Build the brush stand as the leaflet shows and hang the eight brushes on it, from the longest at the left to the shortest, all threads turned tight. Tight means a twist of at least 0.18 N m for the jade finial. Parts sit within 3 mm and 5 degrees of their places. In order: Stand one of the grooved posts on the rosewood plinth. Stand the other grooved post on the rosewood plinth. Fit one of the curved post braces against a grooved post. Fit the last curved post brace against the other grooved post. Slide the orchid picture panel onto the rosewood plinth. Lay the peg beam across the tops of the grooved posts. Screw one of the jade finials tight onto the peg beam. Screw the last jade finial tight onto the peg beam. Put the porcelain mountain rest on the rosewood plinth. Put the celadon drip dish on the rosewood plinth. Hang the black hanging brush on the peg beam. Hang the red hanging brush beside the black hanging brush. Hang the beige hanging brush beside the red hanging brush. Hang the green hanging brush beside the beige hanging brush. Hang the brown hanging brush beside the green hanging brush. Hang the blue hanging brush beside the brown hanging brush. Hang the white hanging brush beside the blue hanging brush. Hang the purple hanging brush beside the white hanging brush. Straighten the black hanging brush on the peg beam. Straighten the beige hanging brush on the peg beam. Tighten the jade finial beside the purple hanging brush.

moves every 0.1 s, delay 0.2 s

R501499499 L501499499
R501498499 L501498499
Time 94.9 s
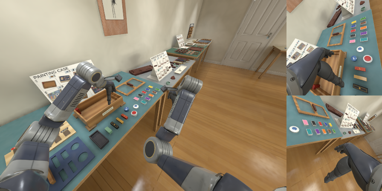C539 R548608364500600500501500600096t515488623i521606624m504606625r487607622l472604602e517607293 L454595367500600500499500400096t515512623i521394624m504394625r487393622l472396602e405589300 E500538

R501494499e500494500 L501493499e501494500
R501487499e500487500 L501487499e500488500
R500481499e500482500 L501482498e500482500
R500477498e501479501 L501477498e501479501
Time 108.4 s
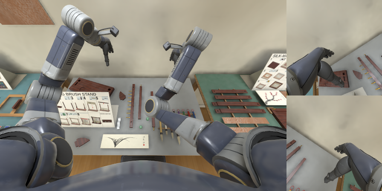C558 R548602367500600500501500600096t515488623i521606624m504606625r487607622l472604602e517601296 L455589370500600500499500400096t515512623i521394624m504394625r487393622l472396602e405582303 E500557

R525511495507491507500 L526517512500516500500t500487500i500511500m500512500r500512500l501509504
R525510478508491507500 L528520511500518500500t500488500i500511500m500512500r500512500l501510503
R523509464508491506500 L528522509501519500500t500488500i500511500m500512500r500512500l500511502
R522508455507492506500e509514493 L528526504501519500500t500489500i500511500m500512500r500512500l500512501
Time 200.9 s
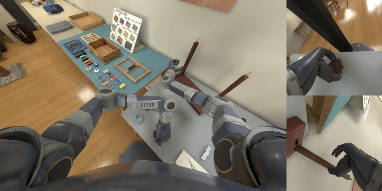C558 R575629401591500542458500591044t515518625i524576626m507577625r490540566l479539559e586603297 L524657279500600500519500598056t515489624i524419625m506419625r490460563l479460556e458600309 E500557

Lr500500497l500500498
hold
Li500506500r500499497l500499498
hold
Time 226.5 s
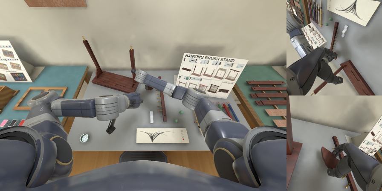C558 R517657371500600500569500572055t515512624i524582625m506582625r490540559l479539553e563601307 L483617318468564570409460495082t515502624i524405626m506405625r490459566l479461560e404592297 E500557

R501499499r499501498l500501499
hold
R502499498 Lt500496500i500503500m500504500
R512495493501500504500r500502499l500501499 L502498500498501496500t500488500i500511500m500512500
R524491487502499509500e538508486 L503497502496501493500i500511500m500512500
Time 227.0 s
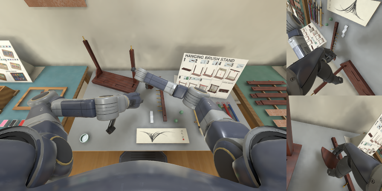C558 R517654371500600500569500572055t515512624i524582625m506582625r490542556l478541552e564601307 L483617318468564570409460495082t515502624i524405626m506405625r490459566l479461560e404592297 E500557

R534488482502499513500e551512475 L504496504494502490500t500489500i500511500m500512500
R538486478502498515500e552516465 L505495505493503488500t500490500i500511500m500512500
R533485476502498516500e546517459 L505495507493503486500t500490500i500512500m500511500
R523484475503498517500e535517457 L505495507492503485500t500491500i500505500m500505500
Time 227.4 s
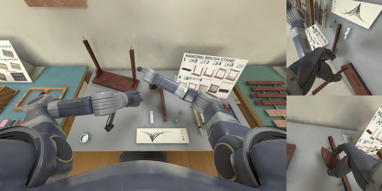C558 R527650365485599503568508573055t515512624i524582625m506582625r490543556l478542551e584606296 L484616319478572566404471500054t515488625i524419626m506420626r490459566l479461560e398595290 E500557

R509483474503499517500e523517460 L504495507492502485500t500501500i500502500
R496484474502499518500e512516465 L504495507492503486500t500496499i500504499m500504499r500500499l500500499
R485484474502498518500e504517470 L504495507492503486500t500497500i500503500m500502500r500500501l501500500
R478484475503498518500e498517473 L504495508492503485500t500497500i500502500m500501500r500501500
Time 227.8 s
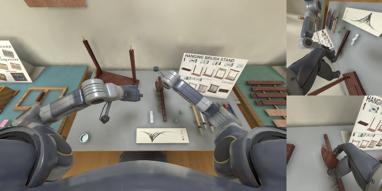C558 R534644356463593507563520575055t515512624i524582625m506582625r490543556l478542551e594612282 L487615322495581558401490506038t515480625i524427626m506428626r490459566l479461560e394598282 E500557

R473484475503498517500 L505496507492503485500t501493499i500504499m500503499r500500499l500499499
R471484474503498517500 L505496507492503486500t500499500i500499500m501500500r500500501l500499500
R471485474503498518500 L505496507492502486500i500499500m500499500r500500501l500500501
R473486474502498518500e486517470 L504496507492502485500
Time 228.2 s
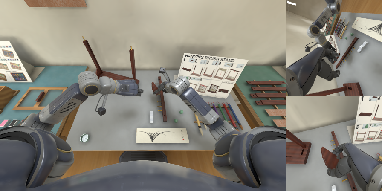C558 R522636344437577509552533579055t515512624i524582625m506582625r490543556l478542551e592622266 L490613325519587545402515511028t515475624i524432625m506431625r490460565l479461559e394604274 E500557

R475486475502498517500e486515469 L504496507493503486500
R477486477503498516500e485513468 L504497507493503487500
R481488480502499514500e487510472 L504498505494502489500
R486490484502499511500 L503498503495501491500
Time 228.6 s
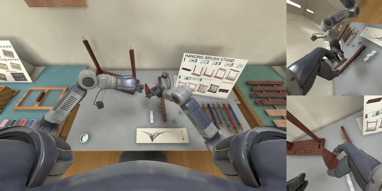C558 R510629333419558511540542581055t515512624i524582625m506582625r490543556l478542551e585629253 L493611329539586534408537511031t515476624i524430625m506430625r490460566l479461560e398610271 E500557

R492494491501499507500 L502499501497501495500
L501499500
hold
hold
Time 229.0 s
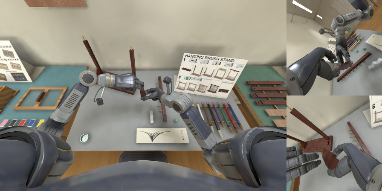C558 R504625328412546511533545583055t515512624i524582625m506582625r490543556l478542551e583630247 L494611330549583527413548510031t515476624i524430625m506430625r490460566l479461560e400612271 E500557

R500500498
hold
L502502500t500499500
L505507502501500501500t500494499i500502500m500502500r500500499l500500499
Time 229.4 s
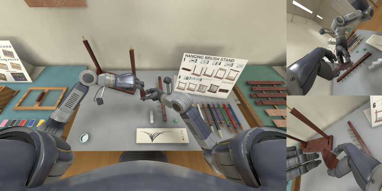C558 R504625328412546511533545583055t515512624i524582625m506582625r490543556l478542551e583630247 L494611330548583527413548510031t515476624i524430625m506430625r490460566l479461560e400612271 E500557

L508512503t500497500i500503500m500503500
L509514503501499501500t500498500i500501500m500501500
L509513503501499501500t500495499i500503499m500503499r500500499l500500499
Rt502512499 L508512504t500499500i500501500m500501500r500500501l500500501
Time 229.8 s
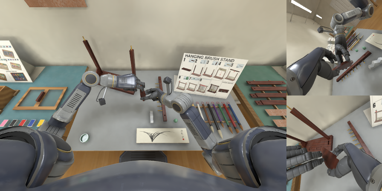C558 R504625328412546511533545583055t515512624i524582625m506582625r490543556l478542551e583630247 L496614331548583528412547510026t515473624i524432625m506431625r490460566l479461559e401613271 E500557

L507511503t500497499i500502500m500502500r500500499l501500500
L506509502t500502501m500501501r500500501l501500501e502501502
L503506501t500499500i499500500m500501500
L501502500t500502500i500499500m500499500
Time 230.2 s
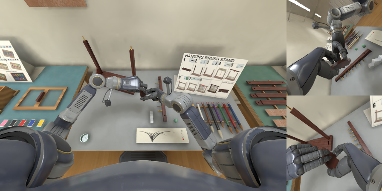C558 R504625328412546511533545583055t516512624i524582625m506582625r490543556l478542551e583630247 L500619333547584529412546510022t515470624i524434625m506433625r490460566l479461559e404615272 E500557

L500500499501500500500t500497499i500501500m500502499r500500499l500500499
L500499499t500498500m500503500r499500500l499500500
Lt500498501i500503501m500504501l500500501
Lt500498501i500503501m500504501l500500501
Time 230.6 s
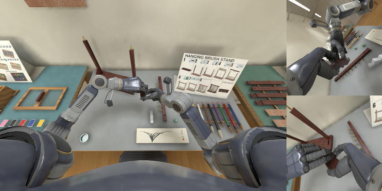C558 R504625328412546511533545583055t516512624i524582625m506582625r490543556l478542551e583630247 L500621334547583529412546510021t515470624i523434625m506434625r490460566l479461559e404615272 E500557

Lt500497500i500505500m500505500
Lt500496500i500507500m500506500r501500500
Rt500512499 Lt500496500i500506500m500506500
Lt500496500i500506500m500505500
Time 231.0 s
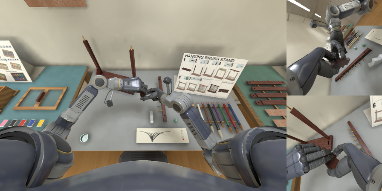C558 R504625328412546511533545583055t516512624i524582625m506582625r490543556l478542551e583630247 L500621334547583529412546510013t515467624i524438626m506439626r489460566l478461560e404615272 E500557

Lt500500499m500501499
Lt500495498i499503498m500503498r500500499l501500499
Lt500490497i499505498m500504498r500500497l501500497
Lt501487496i499506497m500505497
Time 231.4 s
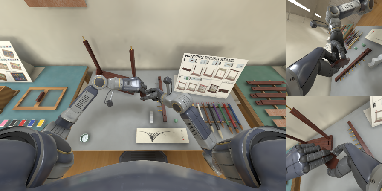C558 R504625328412546511533545583055t516512624i523582625m506582625r490543556l478542551e583630247 L500621334547583529412546510007t515466625i524444626m506444626r490460566l478461560e404615272 E500557

Li499506498r500500497l501500497
Rt500506500i500497500m500497500 Lm499506498r500500497l501500497
Rt501500500i500501500m500499500 Lr500500497
Rt500499500i500502500m500501500 Lt501489497r500500497l500500498
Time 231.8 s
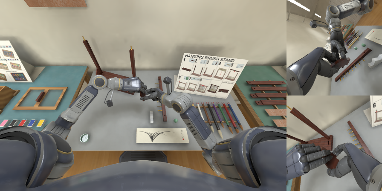C558 R504625328412546510533545583055t516512624i523582625m506582625r490543556l478542551e583630247 L500621334547583529412546510006t515464624i524444626m507444625r490460563l479461557e404615272 E500557

Rt500498500i500503500m500503500
Rt500497500i500504500m500504500 Lr499500497l500500498
Rt499494500i500506500m500506500r500499502l500499501
Ri500504500r500496504l501497503
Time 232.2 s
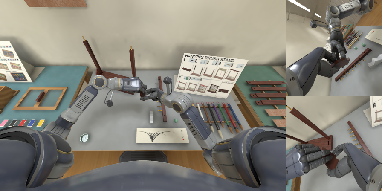C558 R504625328412546511533545583060t516509625i524585626m506585625r490543556l478542551e583630247 L500621334547583529412546510006t515465624i524444626m506444626r491460559l479461554e404615272 E500557

Rr500499505l500499504 Lr500499499l500499499
Rr500499503l501499503
Rr500501504l500501504
R503499499t500494500i500506500m500506500r500501504 Lr500498499l500499499
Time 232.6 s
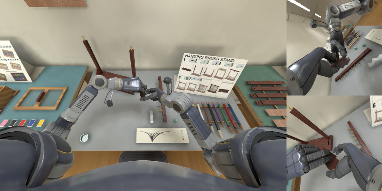C558 R504625328412546511533545583070t515504625i524590626m506590625r490541559l478539554e583630247 L500621334547583529412546510006t515465624i524444626m506444626r490460558l479461552e404615272 E500557

R506497498r500501503l500500503
R510494498t500496500r500500502
R515492497
R518490497r500499501l501500501 Lr499499499l500499500
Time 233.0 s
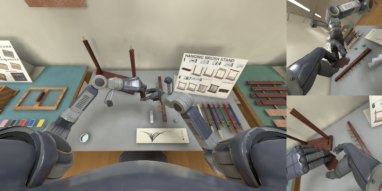C558 R505624328412546511533545583080t515499625i524594626m507594625r490542564l478540558e584630246 L500621334547583529412546510006t515465624i524444626m506444626r490458556l478459551e404615272 E500557

R520489497
R520489497r500499501l501499501
R519490497
R514493497
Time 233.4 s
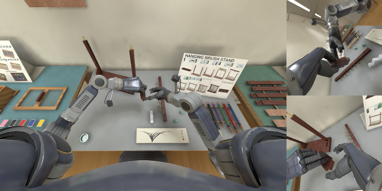C558 R513620327412546511533545583082t515498625i524595626m507595625r490541565l479540559e588627245 L500621334547583529412546510006t515465624i524444626m506444626r490457556l478458551e404615272 E500557

hold
R501499499 L498502504502500501500
L494507511505501503500
L489512519509502505500
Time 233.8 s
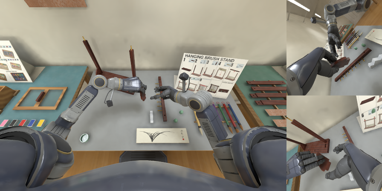C558 R519618326412546511533545583082t515498625i524595626m507595625r490540566l479539560e591626243 L500621334547583529412546510006t515465624i524444626m506444626r489457556l478458551e404615272 E500557

L487515525511502507500
L485518529513502508500
L484519531514502508500e500496508
L484520531515502508500e500496508
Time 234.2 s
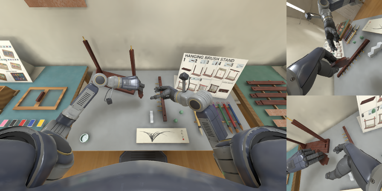C558 R519617326412546511533545583082t515498625i524595626m507595625r490540566l479539560e591626243 L495627344541582540409536519006t515465624i524444626m506444626r489457556l478458551e404614275 E500557

L483520531515502508500
L483520531514502508500
L483519531514502508500
L485519531514502508500
